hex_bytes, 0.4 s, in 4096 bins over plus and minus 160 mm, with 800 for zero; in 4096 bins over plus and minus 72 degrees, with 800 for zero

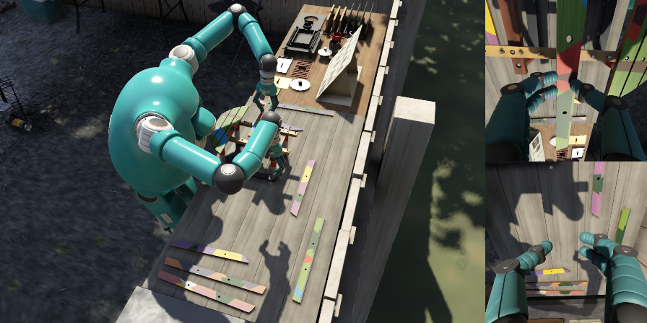R 74 1183 1200, 0 100 1, 94 0 -33, 38, tips 0 -28 146, 12 27 146, -12 27 146. L 71 1181 1578, -5 100 1, -94 -5 35, 16, tips 0 14 143, 12 -19 146, -12 -19 146. Base. Camera 2134, -2 69 73, 100 2 0

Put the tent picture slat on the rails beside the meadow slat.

800800800800800800B18800800800800800800800800800800800800800800800FE88008008008008008008008008008E85B27F6
